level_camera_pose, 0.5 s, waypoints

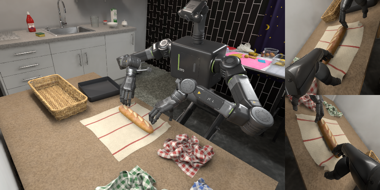R -50 562 916, 0 100 -1, -23 -1 -97, 73, tips 15 3 124, 21 91 125, 4 91 126, -12 91 121, -28 93 108. L 114 561 740, -2 100 0, 99 2 11, 80, tips 14 1 124, 21 -92 127, 4 -95 125, -12 -94 122, -28 -94 107. Base. Camera 603, 2 50 87, 100 -4 0
R487640479500600499477499403073t500500500i500500500m500500500r500500500l500500500 L529640435498600500599502511080t500500500i500500500m500500500r500500500l500500500 B500500500

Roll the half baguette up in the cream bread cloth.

R490640478499600499455499411074 L527640436499600500595501531080t501500500i499497498r500499500l500499500
